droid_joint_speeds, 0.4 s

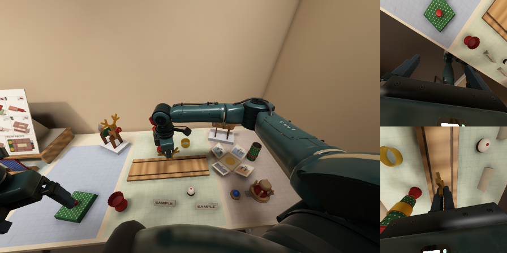R joints 78 28 -88 93 80 -87 -15, 473 -91 114, 0 1 -100, -98 17 0, 5. L joints 85 67 -78 130 -86 97 -116, 340 247 218, 0 0 -100, 0 -100 0, 110. Torso joints 421. Base. Head -24 39. Camera 108 -34 560, 71 -31 -63, -40 -92 0

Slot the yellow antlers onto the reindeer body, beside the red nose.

[0.10, 0.54, 0.11, 0.14, 0.14, -0.10, -0.96, 1.00, 0.00, 0.00, 0.00, 0.00, 0.00, 0.00, 0.00, 0.00, 0.000, 0.000, 0.000, 0.000, 0.00, 0.00]
